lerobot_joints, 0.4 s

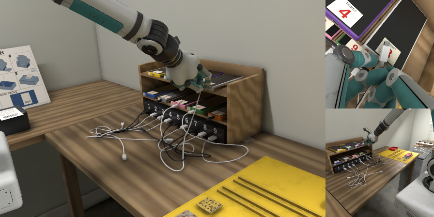R joints 9 15 109 57 22 33, 716 -25 184, 70 21 -68, 8 -97 -21, 16, tips 0 -19 143, -21 7 90, 9 12 146, 14 2 115, 10 -9 116. Torso joints 549. Base. Camera 165 -793 459, 45 83 -34, 86 -50 -7
{"j1.pos": 9.1, "j2.pos": 14.5, "j3.pos": 108.9, "j4.pos": 57.2, "j5.pos": 22.1, "j6.pos": 33.4, "grip.pos": 10, "thumb_x.pos": 0.0, "thumb_y.pos": -19.2, "thumb_z.pos": 142.7, "index_x.pos": -20.7, "index_y.pos": 7.2, "index_z.pos": 89.6, "middle_x.pos": 9.2, "middle_y.pos": 12.0, "middle_z.pos": 145.9, "ring_x.pos": 13.8, "ring_y.pos": 1.9, "ring_z.pos": 114.9, "little_x.pos": 9.5, "little_y.pos": -9.0, "little_z.pos": 115.7, "t1.pos": 548.5, "forward.pos": 0.0, "left.pos": 0.0, "turn_left.pos": 0.0}

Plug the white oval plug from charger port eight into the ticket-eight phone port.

{"j1.pos": 8.9, "j2.pos": 15.5, "j3.pos": 107.8, "j4.pos": 55.3, "j5.pos": 23.1, "j6.pos": 34.0, "grip.pos": 10, "thumb_x.pos": 0.0, "thumb_y.pos": -19.6, "thumb_z.pos": 143.0, "index_x.pos": -19.6, "index_y.pos": 6.8, "index_z.pos": 92.9, "middle_x.pos": 9.2, "middle_y.pos": 13.3, "middle_z.pos": 146.8, "ring_x.pos": 12.9, "ring_y.pos": -2.3, "ring_z.pos": 110.8, "little_x.pos": 11.8, "little_y.pos": -4.7, "little_z.pos": 111.2, "t1.pos": 548.4, "forward.pos": 0.0, "left.pos": 0.1, "turn_left.pos": 0.0}
